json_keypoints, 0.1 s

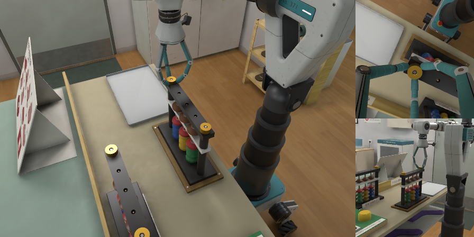R 332 -171 241, 0 0 -100, 5 100 0, 28, tips 0 -20 198, 17 10 199, -18 10 199. Base. Camera 607 465 765, -30 -63 -71, -91 42 0
{"arm": {"points": [332.5, -171.3, 361.4, 330.9, -194.4, 241.3, 333.2, -147.0, 241.5], "thumb": [0.0, -19.9, 198.2], "index": [16.9, 9.8, 198.8], "middle": [-18.3, 10.5, 199.0]}, "base": [0.0, 0.0, 0.000]}

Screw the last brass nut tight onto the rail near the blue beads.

{"arm": {"points": [332.3, -170.8, 361.3, 335.5, -195.2, 241.2, 327.8, -145.3, 241.5], "thumb": [0.0, -21.2, 198.2], "index": [18.9, 10.8, 198.8], "middle": [-19.3, 11.5, 199.0]}, "base": [0.0, 0.1, 0.000]}
